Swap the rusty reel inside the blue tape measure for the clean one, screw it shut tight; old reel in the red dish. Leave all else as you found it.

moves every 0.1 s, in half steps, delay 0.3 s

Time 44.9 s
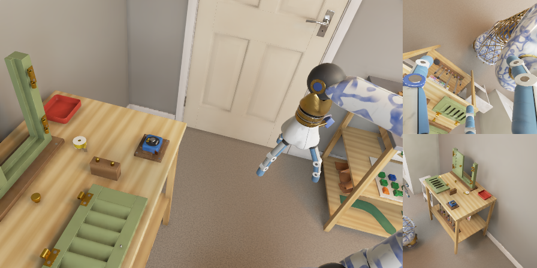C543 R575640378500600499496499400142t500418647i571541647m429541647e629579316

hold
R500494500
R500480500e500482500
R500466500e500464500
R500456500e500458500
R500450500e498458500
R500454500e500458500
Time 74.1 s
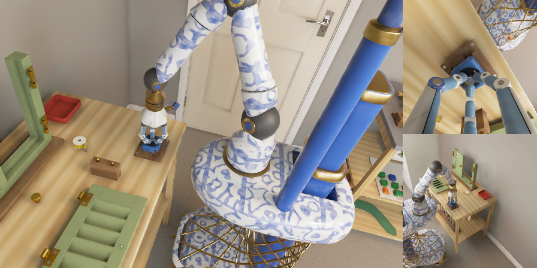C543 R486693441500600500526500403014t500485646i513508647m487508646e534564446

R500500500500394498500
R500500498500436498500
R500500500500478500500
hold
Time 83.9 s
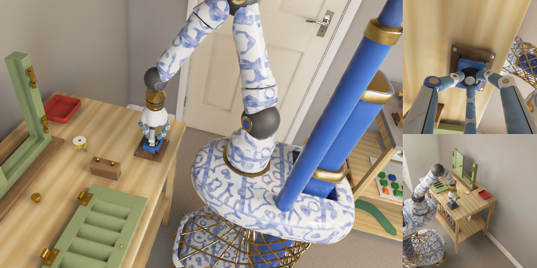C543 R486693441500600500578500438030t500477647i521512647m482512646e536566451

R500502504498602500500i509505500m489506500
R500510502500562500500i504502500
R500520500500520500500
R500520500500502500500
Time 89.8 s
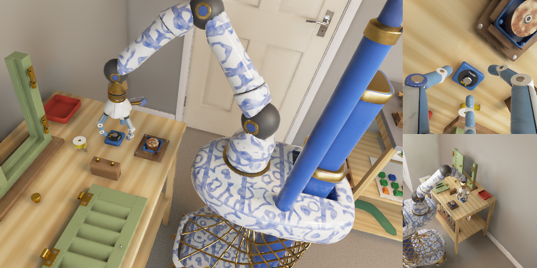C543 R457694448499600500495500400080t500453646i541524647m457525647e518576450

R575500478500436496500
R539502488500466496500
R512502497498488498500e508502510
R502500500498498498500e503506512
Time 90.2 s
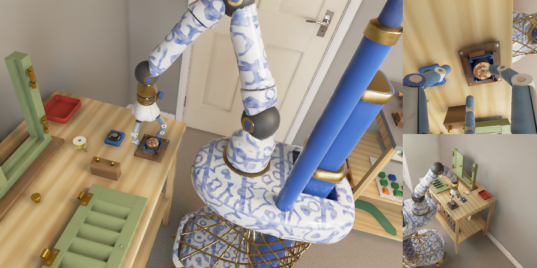C543 R481689442499600501561501421081t500452646i542524647m458525647e535565448

hold
hold
R498508500t500503500i497499500m502498500
R500516502t500508500i493496500m507496500
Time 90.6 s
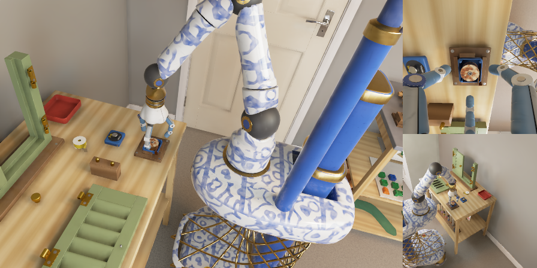C543 R486690440500600500573500431081t500451646i542524647m458525647e538564449

R500520502t500512500i489494500m510494500
R500520500t500512500i489494500m511494500
R498516500t500505500i497498500m504498500
R500512500t500504499i494497498m506496498
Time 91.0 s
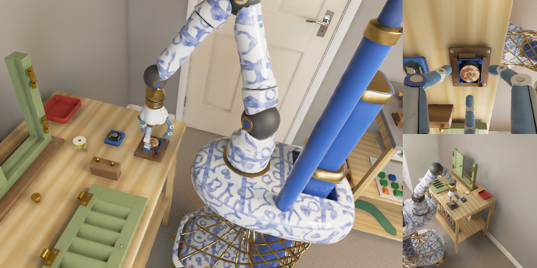C543 R486691440500600500572500431075t500455647i539523647m460523647e537565450

R500510500t500502500i497498500m503498500
R500508500t500501500i498499500m502499500
R500506500t500504499i495497499m506497499
R500504500t500500501i499500500m501500500
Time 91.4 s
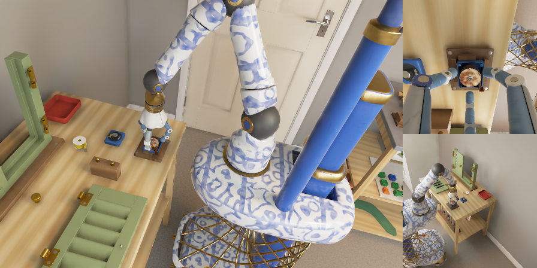C543 R486695440500600500572500431055t500465646i531518647m469518647e534567451

R500506500t500503500i496498499m504498499
R500506500t500500501i501500501m499500501
Rt500502500i497498500m503498500
Rt500501500i501500501m499501501
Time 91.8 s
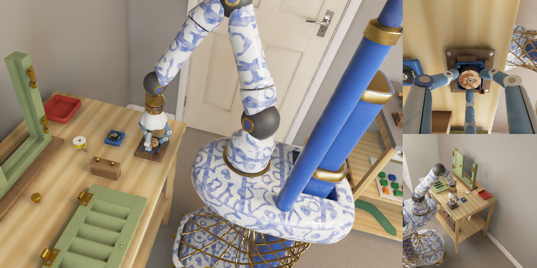C543 R486697440500600500572500431046t500468646i526515646m474515646e532568451

Rm498501501
Ri502501501
Rt500503500i499499501m499500501
Rt500505500i497498500m499500500
Rt500502500
Rt500502499m504498499
Rt500505498i493496498m508495498
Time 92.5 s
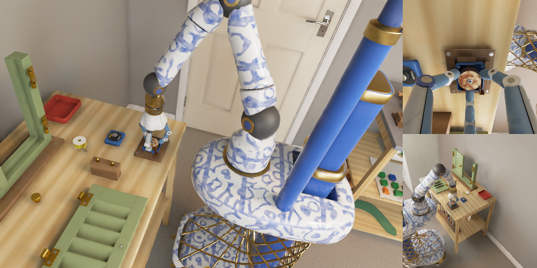C543 R486697440501600500572500431043t500470647i526515646m475515646e532568451

Rt500507498i492495497m510495497
Rm508495497
Rt500506498
Ri492496497
hold
R500500500
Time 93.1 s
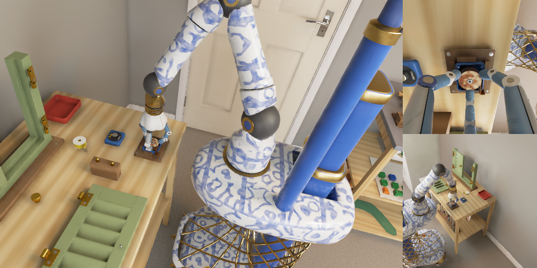C543 R486697440501600500572500431040t500472647i525514646m476514646e532568451

R500494500
R500490500
R500486500
R500480500
R500468500
R502462500
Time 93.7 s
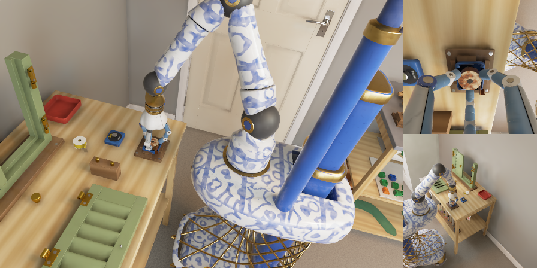C543 R486696440500600500572500431040t500472646i524514646m476514646e533567451

R502474500
hold
hold
hold
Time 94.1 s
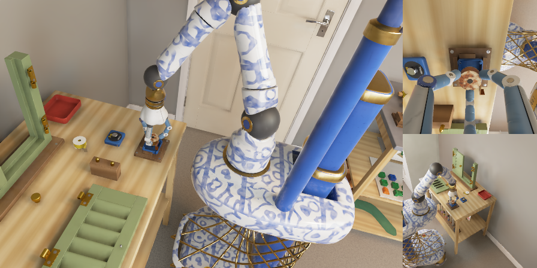C543 R486690440500600500572500431040t500472646i524514646m476514646e538564449

R473490511500504502500
R443482525502506506500
R416484536502508508500
R398488545502512510500
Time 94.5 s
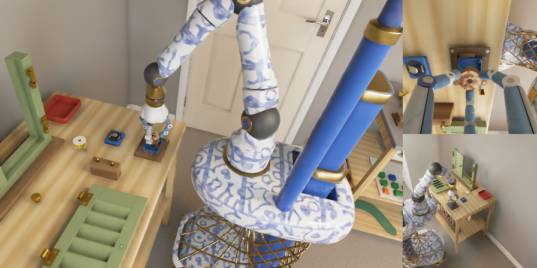C543 R486689440500600500572500431040t500472646i524514646m476514646e539564448

R386490550505514512500
R382492550505514512500
R382494550503512514500
R382496552503512514500
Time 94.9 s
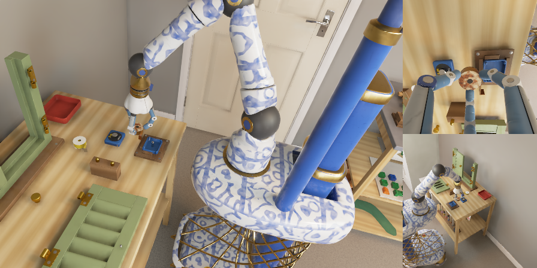C543 R468686448495600501567504426040t500472646i524514646m476514646e532569453

R382498552505514514500
R382500550505514514500
R382502550503512514500m508497498
R384504552503512516500
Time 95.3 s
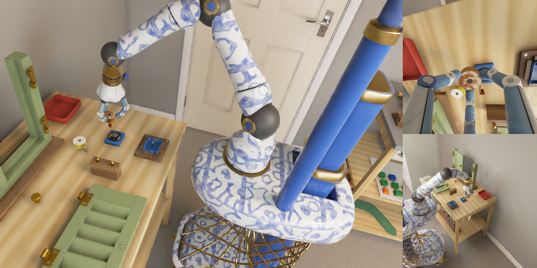C543 R442685459488599504559510420040t500472646i524514646m476514646e519580458

R382508550503514516500
R388512546503512514500
R410518538503510512500
R435522529502508510500
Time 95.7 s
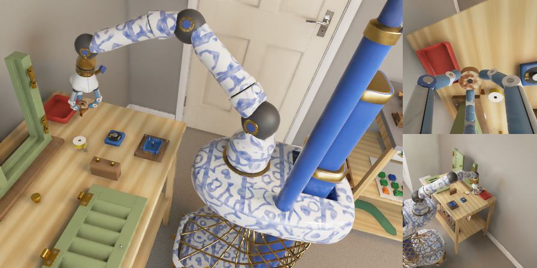C543 R415686470480598507550516415040t500472646i524514646m476514647e505596459

R465514516
Rm508495497
hold
R500500500502500502500
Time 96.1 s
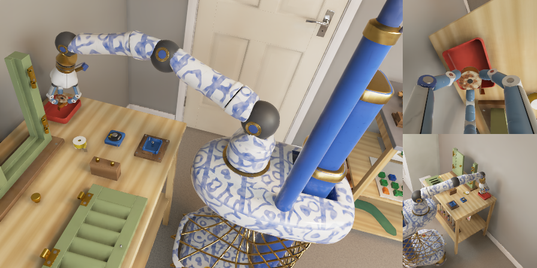C543 R396690479474596509542520411040t500472646i524514646m476515647e491619453

R500500500
hold
R500502500
R498520500502500500500
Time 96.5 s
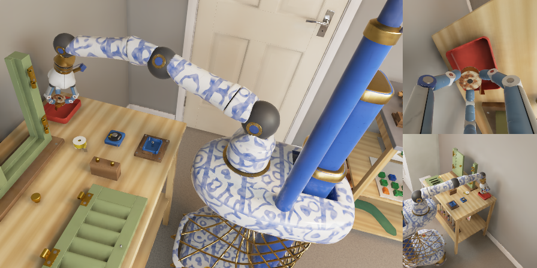C543 R394691479473596510542521412040t500472646i524514646m476514647e490621452

R498538500
R500538500502502498500
R500524500
R500510498
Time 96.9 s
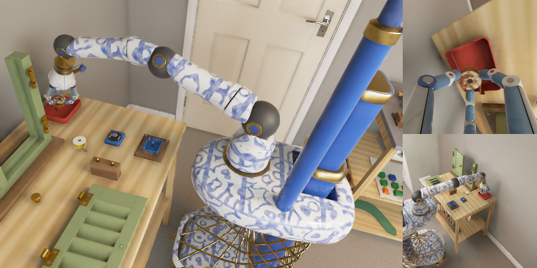C543 R394693479473596511541522412040t500472646i524514646m476514647e490622452

hold
hold
hold
Rt500504499i494497499m506496498
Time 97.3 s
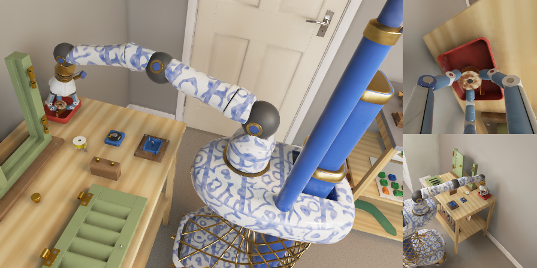C543 R394699479474596512541522412040t500472646i524514646m476514647e489626451

R500498500t500501499i498499499m502499499
R500496500t500499500i501500500m499500500
Rt500499500i501501500m499501500
Rt500498500i501501500m498501500
R500494500500498500500t500497500i502501500m497502500
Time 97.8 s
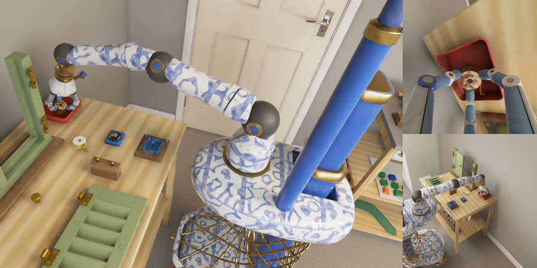C543 R394699479474596512541522412041t500472646i525515646m476514647e489625452

R504470494500496498500t500495500i504502500m495503500
R513448481500492496500m496502500
R534446450501480488500
R554458421501466480500
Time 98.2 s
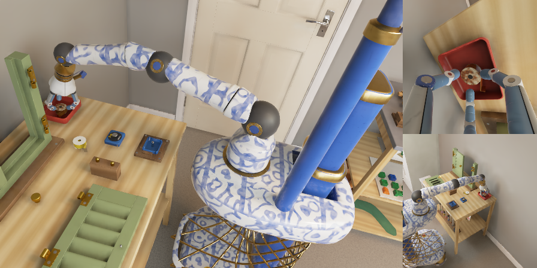C543 R394698479473596512541522412045t500469646i526516646m474516647e489625452

R565474403499458476500e530428505
R571490396499454474500
R569504398497454476500
R565514403493456478500
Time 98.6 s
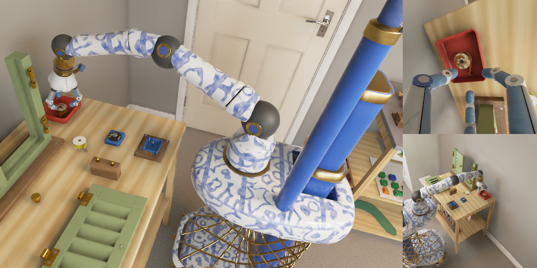C543 R401687469480597509556519419053t500465647i530517646m470517647e493610452

R552524423493466480500
R535530444495476486500
R519520471496486492500
R508506492
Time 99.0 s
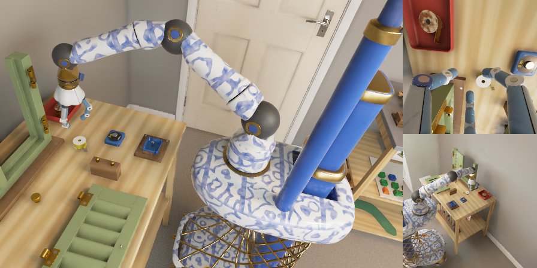C543 R417687446494600503582507443053t500465647i530517646m470517647e498599452

hold
hold
R500518496500498500500
R500536494
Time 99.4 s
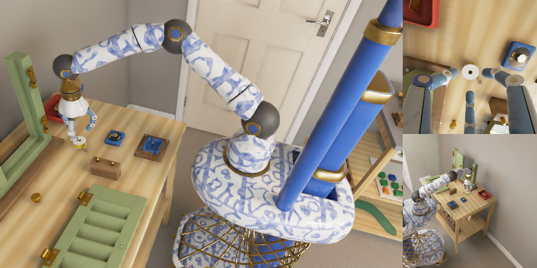C543 R422691439500600500589500453053t500465647i530517646m470518647e498599451

R500540496500498500500
R502536500
R502528500
R500518500
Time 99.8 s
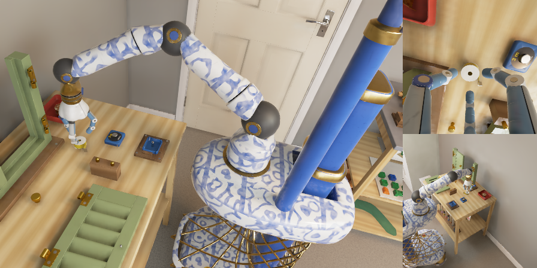C543 R422695438500600500589500454053t500465647i530517646m470518647e497601451

R500508500
R500502500
hold
hold
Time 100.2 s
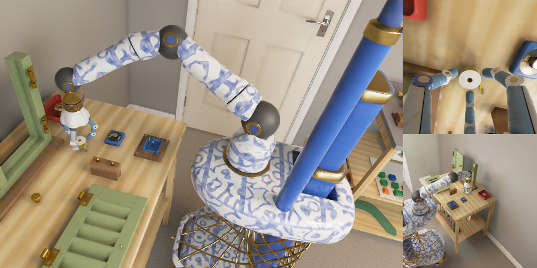C543 R422701438500600500589500455053t500465647i530517646m470518647e495604451

Rt500503500i498499500m503498500
Rt500505500i496498500m505497500
hold
Rt500505500i496498500m505497500
Rt500505500i496498500m505497500
Rt500500501i496498500m505497500
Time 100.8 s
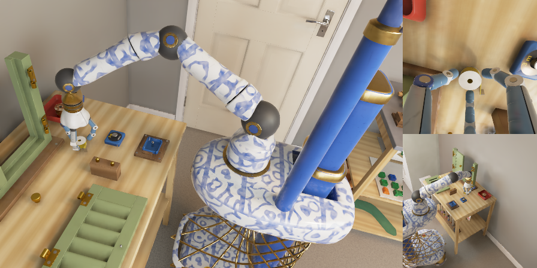C543 R422702438500600500589500455049t500468646i528517646m472516647e495604451

Rt500502499i497498499m504498498
Rt500506497i493495497m508496496
R500498500t500507497
R500488500
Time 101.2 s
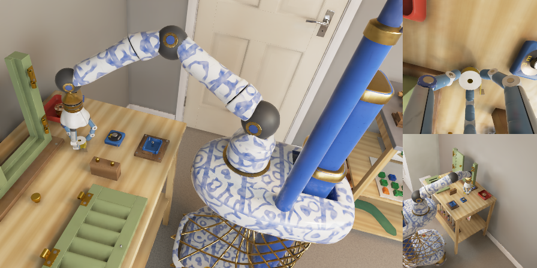C543 R422702438500600500589500455042t500471647i525515647m476514647e495604451

R504476500
R522464501500502500500m506495498
R544454502500506500500
R574456500500510500500
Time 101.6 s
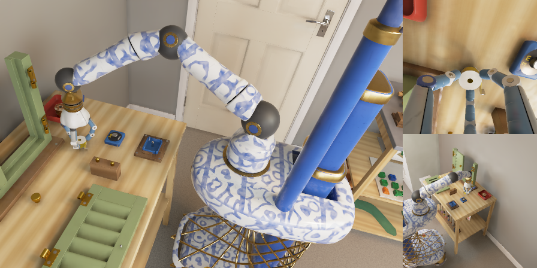C543 R422701438500600500589500455040t500472646i525514646m477514646e495603451

R600464501500514498500
R612476502500516498500
R618484504500516498500
R620488502498516498500e580436500
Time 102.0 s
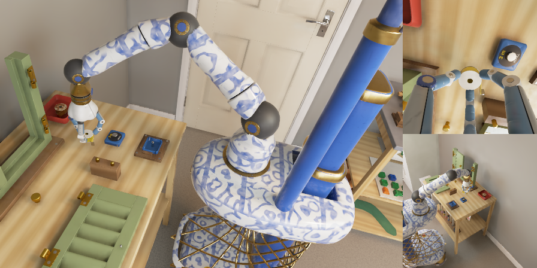C543 R432692438499600500587501451040t500472646i525514646m477513646e504591453

R620494502498516498500
R620500504500516496500
R612504502500514496500
R592508501498512498500
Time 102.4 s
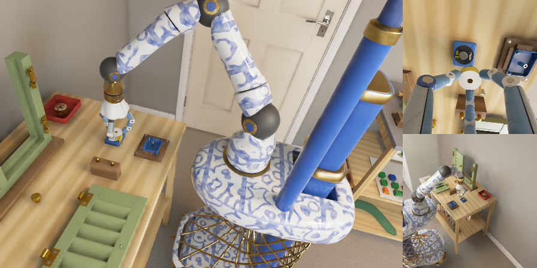C543 R454688439499600501581501442040t500472646i525514646m477513646e521575453

R566512501498510498500
R534508500
hold
hold
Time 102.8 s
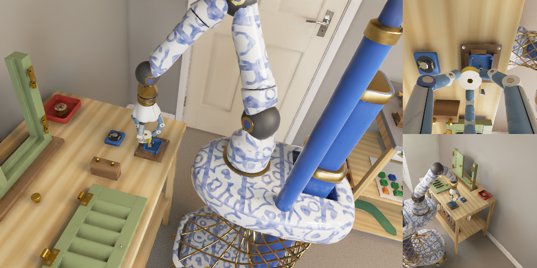C543 R482688440499600500573501432040t500472646i525514646m477513646e536565448

R500500500
hold
R500508502500502500500
R498516502500504500500
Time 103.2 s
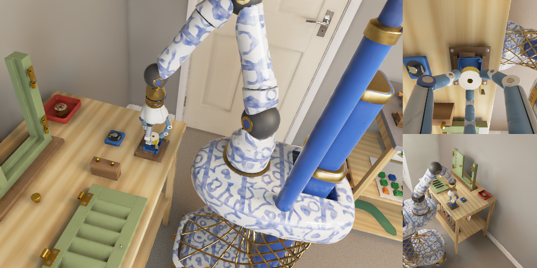C543 R486690440500600500572500430040t500472646i525514646m477513646e538564448

R500522502
R500524500
R500524500
R500522500
